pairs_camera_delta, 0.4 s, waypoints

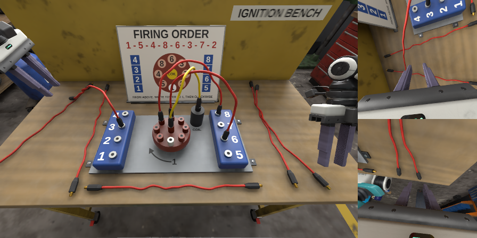R 446 123 427, 2 98 18, 100 -2 1, 38. L -448 -109 513, 13 53 84, -8 85 -53, 38. Base. Head 0 50. Camera 490, 0 -64 -77

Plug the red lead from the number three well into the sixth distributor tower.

R: position x=+0 y=+0 z=+0 rotation rx=+0.0 ry=+0.0 rz=+0.1 | L: position x=-29 y=-39 z=+65 rotation rx=+1.5 ry=-12.9 rz=+27.0 | base forward=+0 left=+0 turn_left=+0.0
